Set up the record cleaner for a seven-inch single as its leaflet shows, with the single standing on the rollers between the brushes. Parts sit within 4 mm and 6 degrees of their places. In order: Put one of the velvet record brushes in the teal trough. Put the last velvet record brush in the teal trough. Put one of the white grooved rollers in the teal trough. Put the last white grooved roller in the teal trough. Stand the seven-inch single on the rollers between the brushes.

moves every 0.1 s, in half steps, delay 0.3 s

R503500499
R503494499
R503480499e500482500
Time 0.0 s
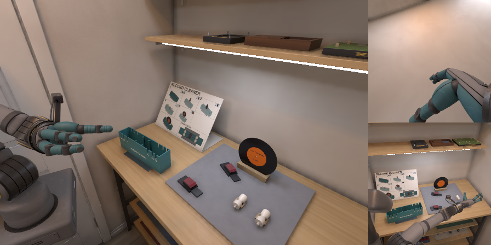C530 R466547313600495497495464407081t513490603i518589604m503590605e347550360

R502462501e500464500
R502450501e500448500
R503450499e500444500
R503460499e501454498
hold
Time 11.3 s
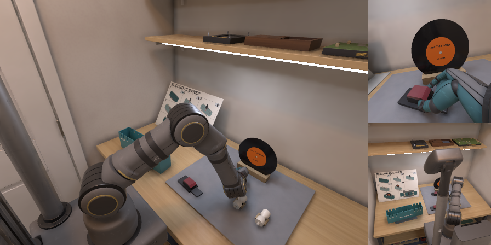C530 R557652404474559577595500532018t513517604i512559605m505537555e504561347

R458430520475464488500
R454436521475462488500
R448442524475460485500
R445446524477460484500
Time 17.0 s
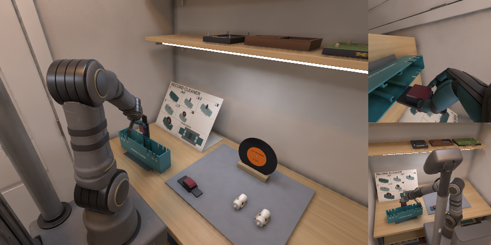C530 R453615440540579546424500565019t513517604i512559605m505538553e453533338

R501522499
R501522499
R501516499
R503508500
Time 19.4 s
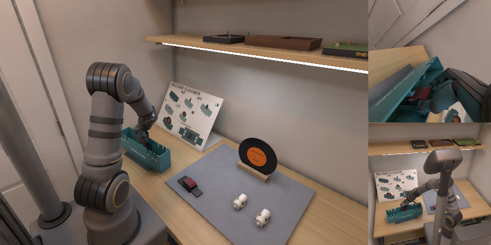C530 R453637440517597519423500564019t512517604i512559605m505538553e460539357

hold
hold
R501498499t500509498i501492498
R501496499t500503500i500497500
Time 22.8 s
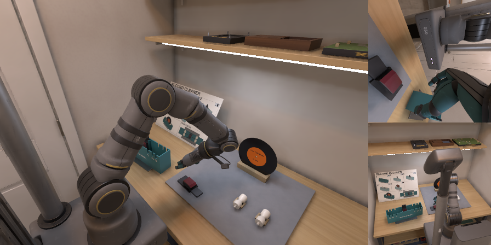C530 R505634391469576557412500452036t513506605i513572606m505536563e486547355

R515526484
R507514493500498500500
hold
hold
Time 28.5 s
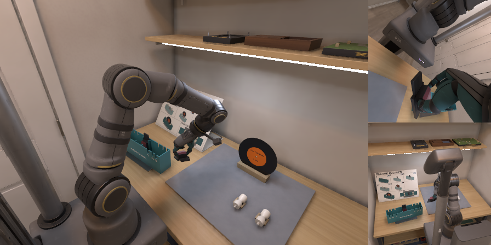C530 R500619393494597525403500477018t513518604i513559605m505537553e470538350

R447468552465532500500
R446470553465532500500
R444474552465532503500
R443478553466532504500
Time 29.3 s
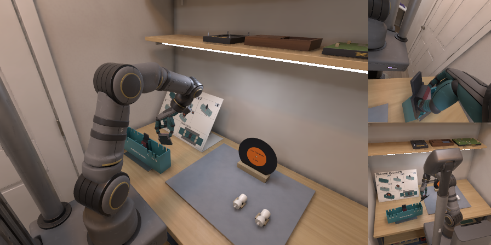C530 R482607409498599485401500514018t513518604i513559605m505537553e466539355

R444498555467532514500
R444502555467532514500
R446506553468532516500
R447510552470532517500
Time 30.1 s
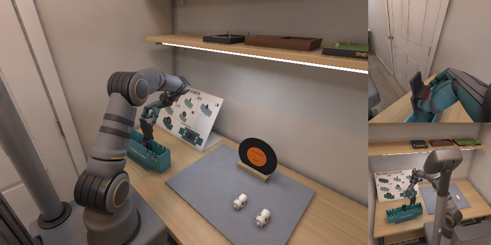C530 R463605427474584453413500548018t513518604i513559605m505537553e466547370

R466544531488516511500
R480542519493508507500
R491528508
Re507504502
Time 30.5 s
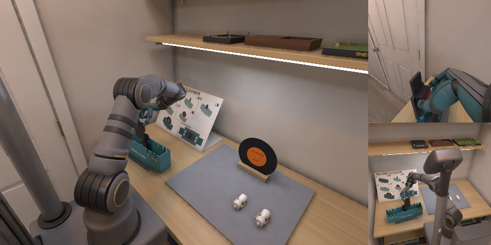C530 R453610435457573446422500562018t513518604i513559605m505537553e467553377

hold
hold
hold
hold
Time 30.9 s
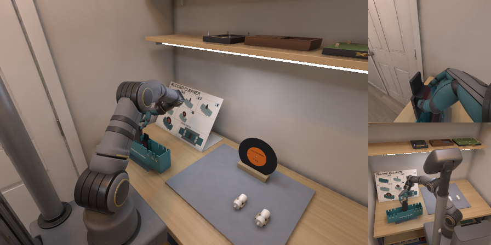C530 R450615437453569445424500565018t513518604i513559605m505537553e467557380

hold
hold
R503498497
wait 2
R506496500497504500500
R507496502496506501500
R507500502
R506506500
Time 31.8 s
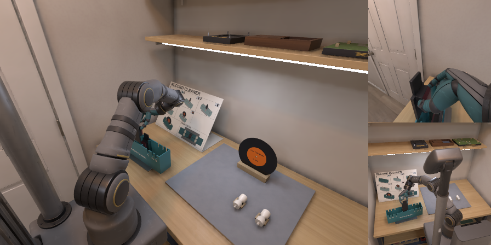C530 R451615437453569445424500565018t513518604i513559605m505537553e468556379

R503512500
R501516499t502512498
R501520499
R501522499
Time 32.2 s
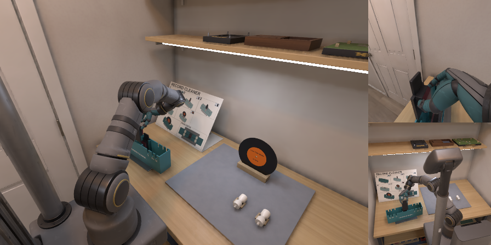C530 R451615437452568445425501567018t513518604i513559605m505537553e468557379

R501518499
hold
hold
hold
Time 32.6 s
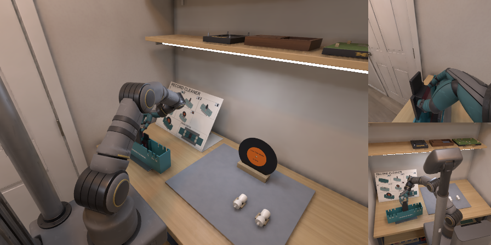C530 R451618438452568445425501567018t514518605i513559605m505537553e468558380

R502494496
R502482496
R502474496
R501470499
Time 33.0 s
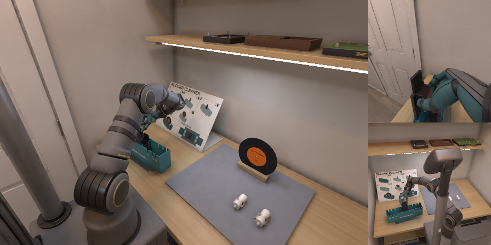C530 R451619438452568445425500567018t516519604i514560605m505537553e469558381

R501478499
Rt499511497
hold
hold
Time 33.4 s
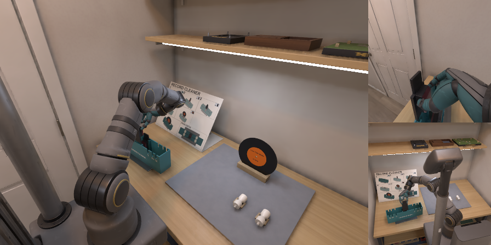C530 R451616437452568445426501567018t515518605i513560605m505537553e468557380

hold
R503500500500498503500
R503500500501498507500
R504502502503496509500
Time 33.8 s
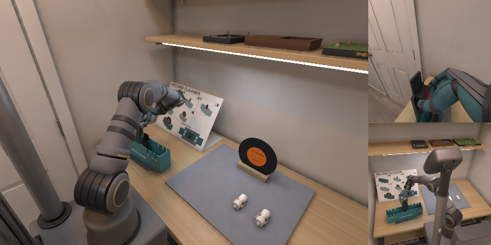C530 R451615437452568445425501567018t513518604i513560605m505537553e468556379

R503502500503496509500
hold
hold
hold
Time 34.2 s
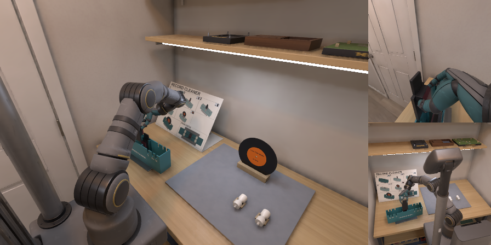C530 R451615438450567445425498566018t513518604i513560605m505537553e469557380

hold
R501502499497502500500
R500504497496504498500
R500508497
R500510497
R501512499
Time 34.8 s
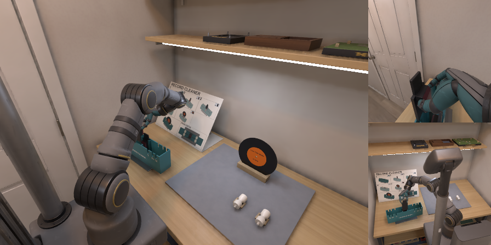C530 R451615438450566445424496565018t513518604i513560605m505537553e469558381

R501512499
R501512499
R501514499
R501514499
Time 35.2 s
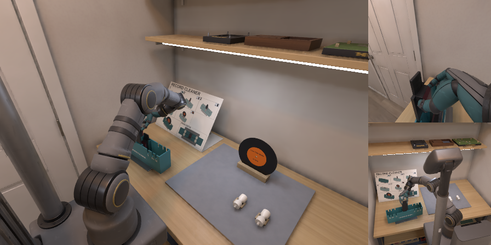C530 R451617438449566444425498566018t513518604i513560605m505537553e469559381

R501510499
hold
Rt502512498
hold
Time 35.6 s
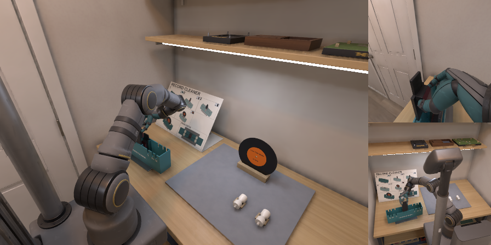C530 R451619438449566444425498566018t513518604i513560605m505537553e469560382

hold
R501514499
R501530499
R501536499506502497500
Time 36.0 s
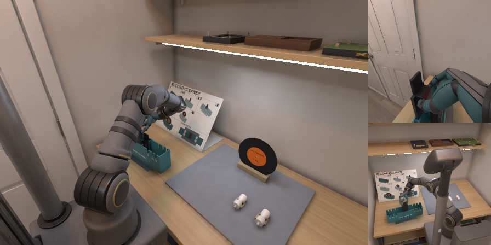C530 R451620438449566444425498566018t514518604i513560605m505537553e469560382

R501530499512502492500
R500522497519500485500
R499516496523500478500
R499512496528500474500
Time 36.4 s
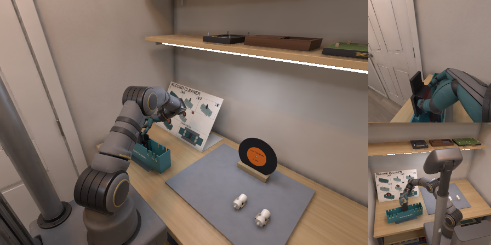C530 R451624438449566445425498566018t514518604i513560605m505537553e470561383

R499510496531500474500
R500510494532500473500
R499510493532500473500
R499510493532500473500
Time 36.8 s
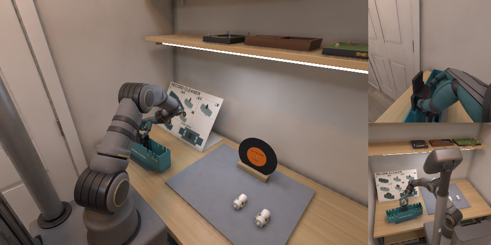C530 R451628438457577454425498566018t514518604i513560605m505537553e467557380

R497510494532500473500
R497512494531500471500
R497514494529500473500
R497514494528500474500
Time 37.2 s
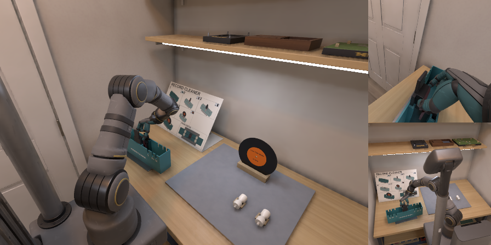C530 R451630437469590469425497566018t514518604i513560605m505537553e464550374

R499516496525500480500
R499522496517500486500
R500530497510500490500
R501532499504500496500
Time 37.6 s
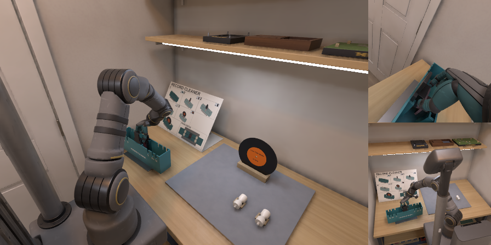C530 R451633437484598485424498565018t514518604i513560605m505537553e460544368

R501530499t500511498
R501520499
hold
hold
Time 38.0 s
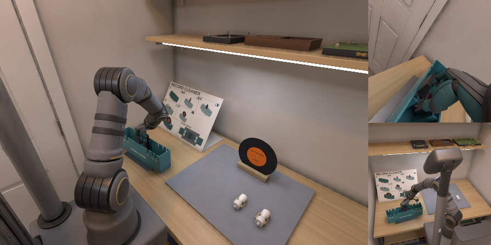C530 R451638437491599493424498565018t514518604i513560605m505537553e460543366

hold
R501498499t500509498i501491498
R501496499t500503500i500497500
R501494499t500499500i500501500
R501490499t500499500i500501500
R501480499t500498500i500502500
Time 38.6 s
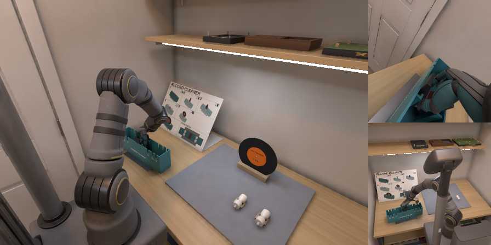C530 R451640437491599493424498565018t514518604i513560605m505537553e460544368

R501466499t500498500i500502500
R501446499t500495500i500505500m500500501
R501430499i500505500m500499505
R503416500m500499506
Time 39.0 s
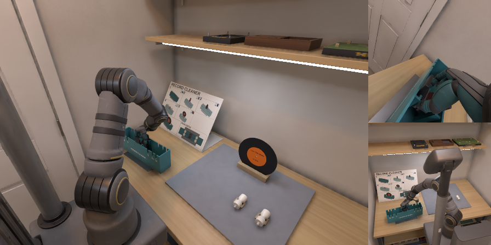C530 R451638437491599493424498565022t514516605i513562606m505537553e460544367

R501412499t499498500m500499506
R501420499t499499500m500500504
R501434499m500500503
R503458500
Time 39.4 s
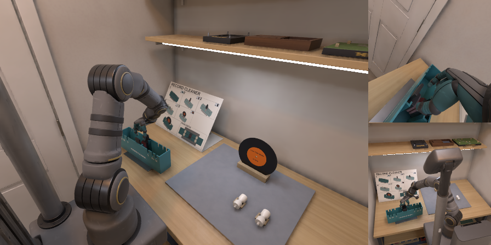C530 R451627437491599494424497565028t514512605i513567606m505536558e459541362

R503478500
R503492500
hold
hold
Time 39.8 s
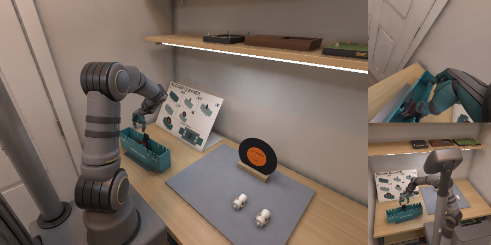C530 R451617437491599494424498565028t513511605i513567606m505536562e457538357

hold
R507502502501504501500
R519506512506514503500
R541512527510530507500
R574520541514550509500
R612530546518570508500e509508513
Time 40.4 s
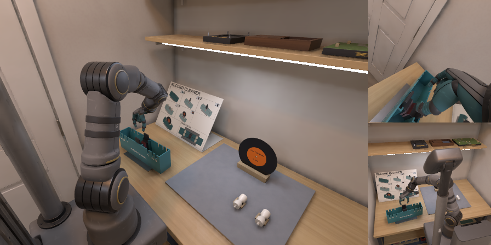C530 R451616437491599494425497566028t513511605i513567606m505536562e457538357

R656540544521590505500e509510516
R701548526518608499500e509512519
R744556492513624493500e515512519
R775564441505636487500e515512519
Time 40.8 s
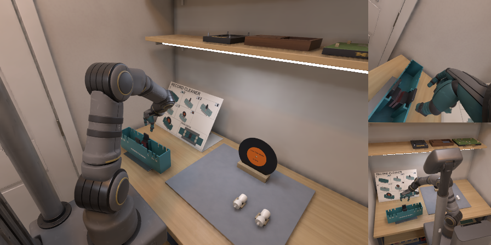C530 R463620444486599505447488584028t513511605i513567606m505536562e459539358

R796558383497662494500e515510516
R802542323499698514500e517508509
R781524268512726530500e517506503
R732510232524732532500e514504501
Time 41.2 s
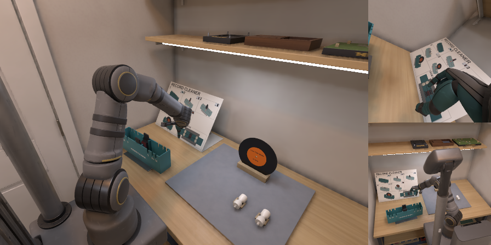C530 R503630443498598518514482597029t513511605i513567606m505536562e461541362

R667502224532718525500e510502502
R604498248532692517500e506502503
R556498290529658508500e503504506
R525498345521618502500
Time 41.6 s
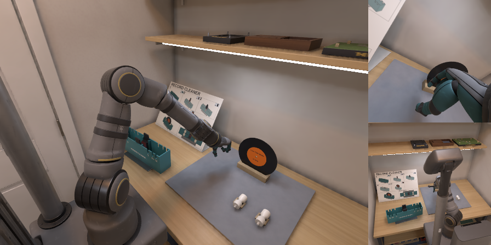C530 R548634406507597521598489517029t513511605i513567606m505536562e465542362

R508498403511576500500
R502500452
R501500483
R502500496500504500500
